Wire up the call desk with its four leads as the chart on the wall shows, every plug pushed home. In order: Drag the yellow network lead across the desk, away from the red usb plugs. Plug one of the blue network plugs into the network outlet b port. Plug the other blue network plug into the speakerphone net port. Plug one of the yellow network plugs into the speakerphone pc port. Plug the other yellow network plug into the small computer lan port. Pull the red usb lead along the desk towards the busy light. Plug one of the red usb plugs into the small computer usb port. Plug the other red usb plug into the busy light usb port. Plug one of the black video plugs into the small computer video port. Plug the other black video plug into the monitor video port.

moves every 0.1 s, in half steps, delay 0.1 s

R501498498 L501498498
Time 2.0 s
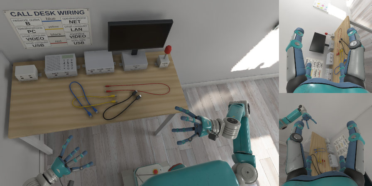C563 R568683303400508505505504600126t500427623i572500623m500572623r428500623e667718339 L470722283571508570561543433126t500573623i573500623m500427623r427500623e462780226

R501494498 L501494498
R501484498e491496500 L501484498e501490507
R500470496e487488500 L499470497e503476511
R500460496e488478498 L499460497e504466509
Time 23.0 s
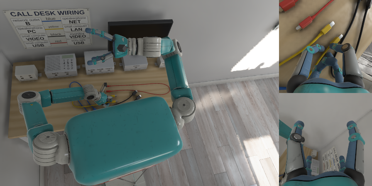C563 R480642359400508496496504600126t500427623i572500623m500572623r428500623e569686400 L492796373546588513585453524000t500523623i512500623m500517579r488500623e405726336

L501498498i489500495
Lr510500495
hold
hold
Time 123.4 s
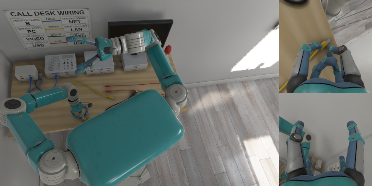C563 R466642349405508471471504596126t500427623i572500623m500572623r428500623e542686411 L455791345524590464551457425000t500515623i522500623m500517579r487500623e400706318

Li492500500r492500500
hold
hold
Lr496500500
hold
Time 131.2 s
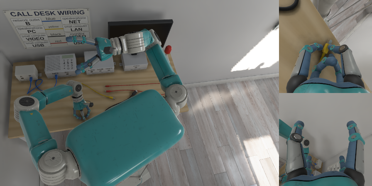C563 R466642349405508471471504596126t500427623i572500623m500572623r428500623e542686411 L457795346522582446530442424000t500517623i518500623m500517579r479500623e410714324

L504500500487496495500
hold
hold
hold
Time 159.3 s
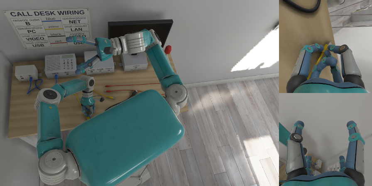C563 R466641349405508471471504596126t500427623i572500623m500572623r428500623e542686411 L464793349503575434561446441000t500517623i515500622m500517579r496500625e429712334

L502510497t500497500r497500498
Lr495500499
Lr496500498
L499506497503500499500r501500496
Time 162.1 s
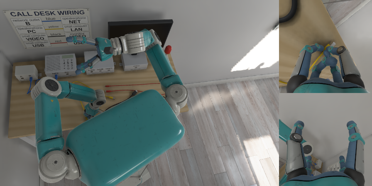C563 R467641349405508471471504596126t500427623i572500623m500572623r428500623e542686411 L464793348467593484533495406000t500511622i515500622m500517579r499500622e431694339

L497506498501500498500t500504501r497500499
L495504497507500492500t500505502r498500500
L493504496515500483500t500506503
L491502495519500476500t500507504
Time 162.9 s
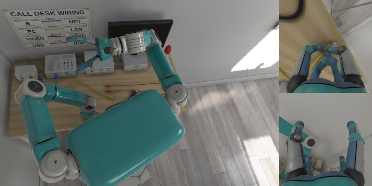C563 R467641349405507471471504596126t500427623i572500623m500572623r428500623e542686411 L463793347490600501533504406000t500512623i515500622m500517579r496500621e418691333

L492502493517500480500e456502472
L496504495e473508482
Lt500505501e492510493
hold
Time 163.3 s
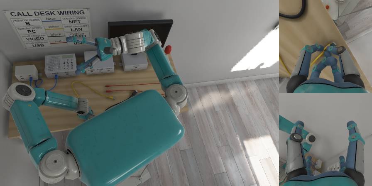C563 R466641349405508471471504596126t500427623i572500623m500572623r428500623e542686411 L462792346502599510533508406000t500512624i515500622m500517579r496500621e409691328

Lt500505500
Lt500505500r490500503
Lr488500501
L499502497501500498500t500503501r487500501
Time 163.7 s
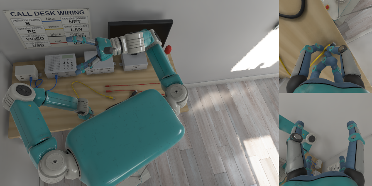C563 R466642349405508471471504596126t500427623i572500623m500572623r428500623e543686411 L462793346502600510533508406000t500514622i515500622m500517579r493500622e409691328

Lt500501503r487500501
Lt500499503r490500501
Lt500498504r494500501
Lr498500501
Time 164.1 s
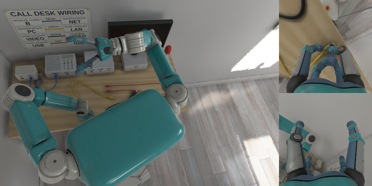C563 R466641349405508471471504596126t500427623i572500623m500572623r428500623e543686411 L462792346503599510533508406000t500512622i515500622m500517579r479500623e408691327

Lt500501503
Lt500506502
Lt500511501
Lt500516500
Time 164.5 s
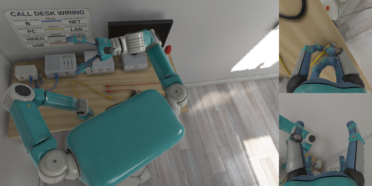C563 R466641349405508471471504596126t500427623i572500623m500572623r428500623e543686411 L462792346503599510533508406000t500508623i515500622m500517579r478500623e408691327

Lt500518500
Lt500517500
Lt500511502
Lt500501502
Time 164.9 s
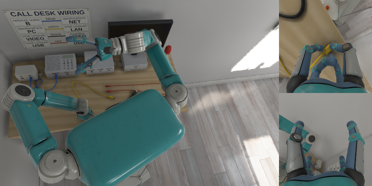C563 R466642349405508471471504596126t500427623i572500623m500572623r428500623e543686411 L462793346503599510533508406000t500525622i515500622m500517579r478500623e408691327

L500498500t500499502
Lt500500502
L499500502499500502500
L496504502489496498500
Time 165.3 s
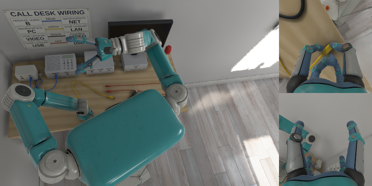C563 R466641349405508471471504596126t500427623i572500623m500572623r428500623e543686411 L462793346503599510533508406000t500525624i515500622m500517579r478500623e408691327

L495506504480492495500
L494508506474490494500
L495510509469490493500
L496510507470490492500
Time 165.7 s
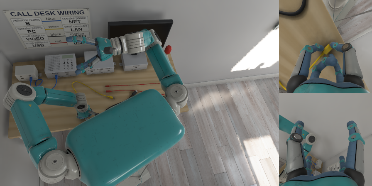C563 R466641349405508471471504596126t500427623i572500623m500572623r428500623e543686411 L461794347506600493539491408000t500527624i515500622m500517579r478500623e409691328

L498508503475492492500
L499506502486496496500
hold
hold
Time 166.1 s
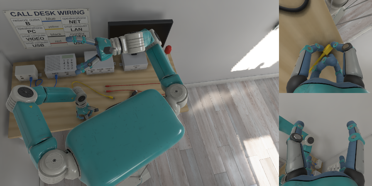C563 R466641349405508471471504596126t500427623i572500623m500572623r428500623e543686411 L461795347511597478542475413000t500528625i515500622m500517579r478500623e409696328

L501500498
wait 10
Li487500498r511500501
Li484500494r517500495
Li483500493r518500494
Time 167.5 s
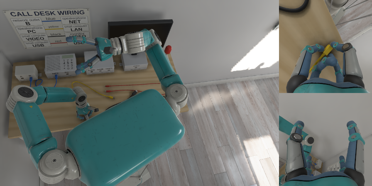C563 R466641349405508471471504596126t500427623i572500623m500572623r428500623e543686411 L461795347511597478543476413000t500527625i511500622m500517579r481500624e410696328

Lt500501500i483500489r516500492
Li481500487
Lr516500492
hold
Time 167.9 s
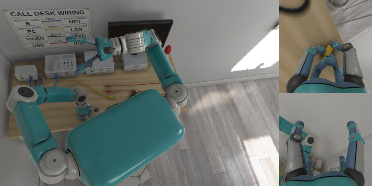C563 R466641349405508471471504596126t500427623i572500623m500572623r428500623e543686411 L461795347511597478543476413000t500528625i507500620m500517579r485500624e410696328

Lt500501501
Li482501487
Lt500501501i482501487
hold
hold
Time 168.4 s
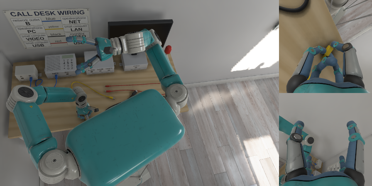C563 R466641349405508471471504596126t500427623i572500623m500572623r428500623e543686411 L461795347511597478543476413000t500529625i506500620m500517579r485500624e410696328

L500494500
L500488500498500499500
L499482502495500497500
L498478503488500493500t500502501
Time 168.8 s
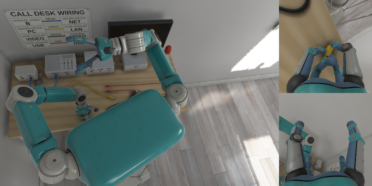C563 R466642349405508471471504596126t500427623i572500623m500572623r428500623e543686411 L461794347511597478542475413000t500529626i505500619m500517579r483500625e409696328

L497472505480500491500i484500489r518500491
L499466506477500489500t500502501
L500468504478500490500t500502501i485500489
L498476503483500493500t500503500
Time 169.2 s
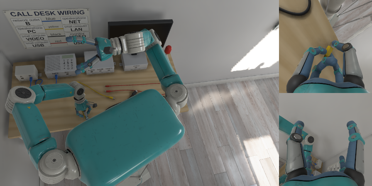C563 R466641349405508471471504596126t500427623i572500623m500572623r428500623e543686411 L460789348517592465541461417001t500531627i505500619m500517579r483500625e408697327

L499486502490500497500t500503500
L503494499497500498500
hold
hold
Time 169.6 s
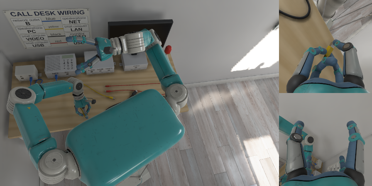C563 R466641349405508471471504596126t500427623i572500623m500572623r428500623e543686411 L460786348521588458539453421004t500535627i504500619m500517579r483500625e408698327

Lt500485496
hold
Lt500484495
Lt500484494
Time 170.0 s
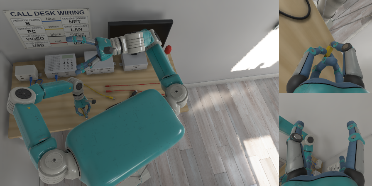C563 R466641349405508471471504596126t500427623i572500623m500572623r428500623e543686411 L460786348521588458539453421000t500525625i504500619m500517579r483500625e408698327

Lt500481491
Lt500480490
hold
Lt500515506
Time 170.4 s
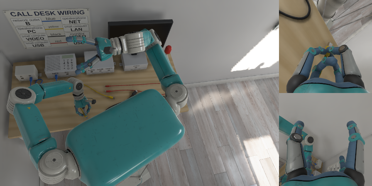C563 R466642349405508471471504596126t500427623i572500623m500572623r428500623e543686411 L460786348521588458539453421000t500511619i504500619m500517579r483500625e408698327

Lt500525508
Lt500533509
Lt500520504
Lt500496499
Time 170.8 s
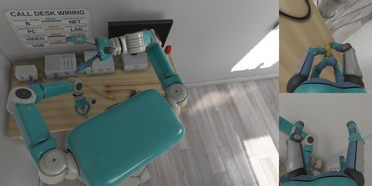C563 R466642349405508471471504596126t500427623i572500623m500572623r428500623e543686411 L460786348521588458539453421001t500531626i504500618m500517579r483500625e408698327

Lt500484497
hold
L500496500500498500500e501492503
L503490506501488503500
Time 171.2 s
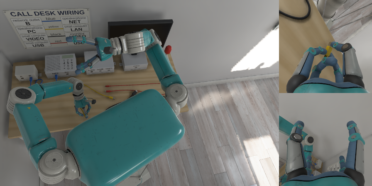C563 R466642349405508471471504596126t500427623i572500623m500572623r428500623e543686411 L460786348521588458539453421000t500526625i504500618m500517579r483500625e408698327

L506486513500478504500
L508482518500470504500
L507482520500466504500
L506482522500464504500
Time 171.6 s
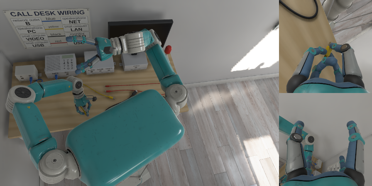C563 R466641349405508471471504596126t500427623i572500623m500572623r428500623e542686411 L461784351525589461551454427000t500523624i504500618m500517579r483500625e408696327

L506484522500464504500
L507486520499464506500
L505486519497464505500
L504488521498464503500
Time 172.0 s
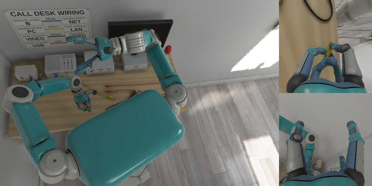C563 R466642349405508471471504596126t500427623i572500623m500572623r428500623e542686411 L463781356531590468571456445000t500523624i504500618m500517579r483500625e407693327

L501490522498464503500
L501490522497464505500
L501492522497464505500
L501494519498466503500
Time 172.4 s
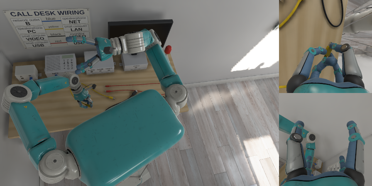C563 R466642349405508471471504596126t500427623i572500623m500572623r428500623e542686411 L463779361536590476584458467000t500523624i504500618m500517579r483500625e407691326

L498494520498464503500e500484500
L498494520498464503500
L498494520498466503500
L496496519496466502500
